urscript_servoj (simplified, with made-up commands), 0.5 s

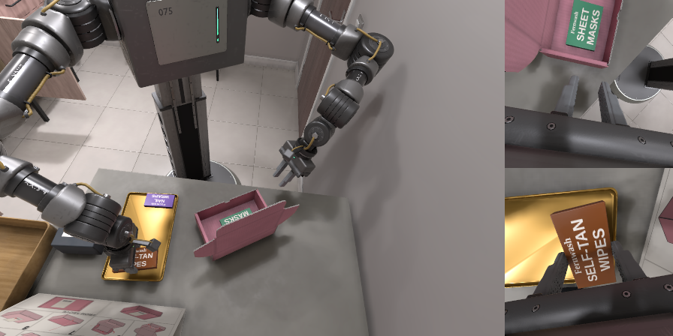R joints 81 44 -113 92 -61 -8 68, 500 -363 74, 1 -1 -100, 93 -36 1, 62. L joints 80 34 -94 101 -60 1 63, 502 123 174, -2 -42 -91, -100 5 0, 30. Torso joints 865. Base. Camera 832 -240 874, -47 35 -81, 49 87 9
right: servoj([1.4204, 0.7766, -1.9745, 1.6060, -1.0651, -0.1362, 1.1880])
right: rq_move(111)
left: servoj([1.3892, 0.5906, -1.6334, 1.7708, -1.0482, 0.0204, 1.0945])
left: rq_move(186)
set_torso([0.865])
set_base([0.000, 0.000, 0.0000])

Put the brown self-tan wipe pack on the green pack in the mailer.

right: servoj([1.4464, 0.8005, -1.9432, 1.6714, -1.0772, -0.1036, 1.1924])
right: rq_move(114)
left: servoj([1.3892, 0.5923, -1.6330, 1.7745, -1.0481, 0.0188, 1.0959])
set_base([0.000, 0.000, 0.0001])
